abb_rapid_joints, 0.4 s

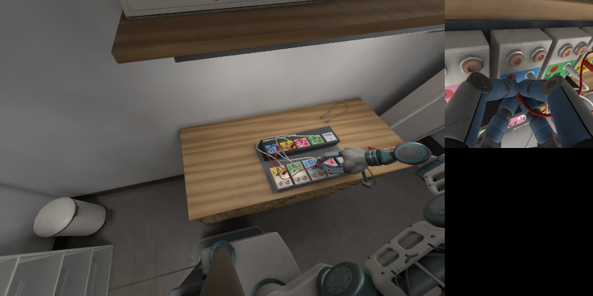R joints -12 -18 50 74 -64 54 -57, 453 405 74, -47 34 -81, -63 51 58, 5, tips 0 -12 156, 11 0 158, 0 12 157, -11 0 158. Torso joints 521. Base. Head 78 60. Camera -46 228 696, 10 49 -87, 98 -21 0
MoveAbsJ [-12.1,-17.9,50.1,73.8,-64.1,54.0,-57.3], vmax, fine, tool0;
g_MoveTo 5.4;
Set_thumb [0.0,-12.4,155.7];
Set_index [11.3,0.0,157.8];
Set_middle [0.0,12.0,157.3];
Set_ring [-11.3,0.0,157.8];
Set_torso [520.8];
Set_base [0.0,0.0,0.0];
Set_head [78.1,60.0];

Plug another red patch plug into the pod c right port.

MoveAbsJ [-11.4,-19.0,51.1,74.4,-61.9,52.9,-59.6], vmax, fine, tool0;
g_MoveTo 0.0;
Set_thumb [0.0,15.9,136.1];
Set_index [-32.9,0.0,118.2];
Set_middle [0.0,-31.0,120.3];
Set_ring [32.9,0.0,118.2];
